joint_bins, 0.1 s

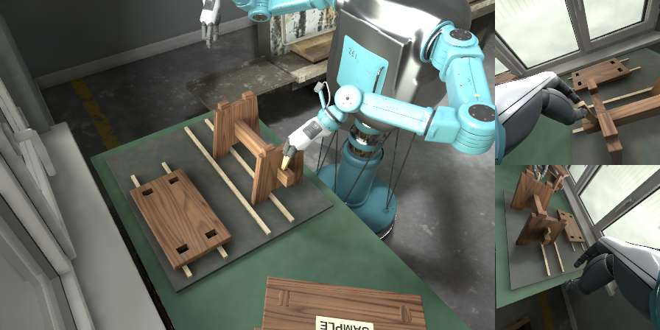R joints 52 52 -6 101 77 -99 -16, 500 -356 300, 1 1 -100, 77 64 1, 21, tips 16 22 125, 15 71 126, 7 44 74. L joints 95 53 -91 116 51 -62 93, 546 160 223, 8 -37 -92, -98 -20 0, 0, tips 16 -36 124, 17 -55 125, 6 -45 62. Torso joints 285. Base. Camera 1057 750 986, -37 -58 -73, -85 53 0

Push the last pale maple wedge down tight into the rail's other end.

128 128 128 128 128 128 128 55 128 128 128 128 128 128 128 128 128 129 127 128 127 129 126 127 1 128 128 128 128 128 128 128 128 128 128 128 128 128
